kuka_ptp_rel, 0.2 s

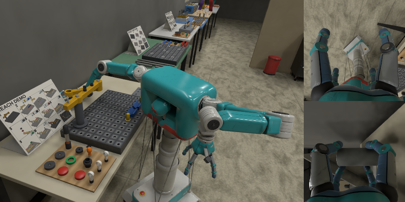R joints 48 84 -121 64 100 74 -111, 444 -710 25, 100 1 0, -1 72 -70, 70, tips 0 -42 123, 41 0 123, 0 41 123, -41 0 123. L joints 103 107 -82 121 -66 96 36, 332 420 240, 1 0 -100, 100 0 1, 126, tips 0 73 123, 73 0 123, 0 -73 123, -73 0 123. Torso joints 380. Base. Camera 911 726 868, -60 -62 -50, -74 66 7

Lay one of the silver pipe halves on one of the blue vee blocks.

R: GRIP(60.8)
R: SET_thumb({thumb_x 0.0, thumb_y 3.9, thumb_z 0.0})
R: SET_index({index_x -2.7, index_y 0.0, index_z 0.0})
R: SET_middle({middle_x 0.0, middle_y -2.7, middle_z 0.0})
R: SET_ring({ring_x 2.7, ring_y 0.0, ring_z 0.0})
